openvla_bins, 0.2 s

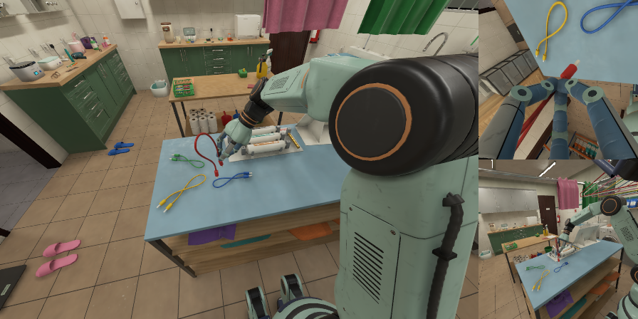R -65 -15 577, -57 68 47, 68 70 -20, 0, tips 0 -7 148, 4 3 147, -6 8 148. Base. Head -12 46. Camera 611, 0 -70 -72

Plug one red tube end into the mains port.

128 128 128 128 128 128 0 128 128 128 128 128 128 128 128 128 127 133 128 128 128
